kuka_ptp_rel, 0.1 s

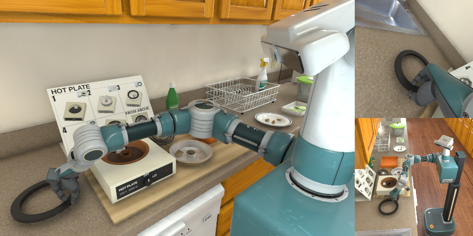R joints 95 -7 -93 74 68 -65 54, 544 278 32, -2 -1 -100, 83 56 -2, 7, tips 14 31 123, 15 61 125, 7 45 63, -10 43 56, -22 42 51. Torso joints 620. Base. Camera -20 322 493, 72 -57 -40, -62 -79 0

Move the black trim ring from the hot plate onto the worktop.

PTP_REL {A1 -0.35, A2 0.00, A3 -0.29, A4 -0.08, A5 -0.30, A6 0.33, A7 0.08}
GRIP(0.0)
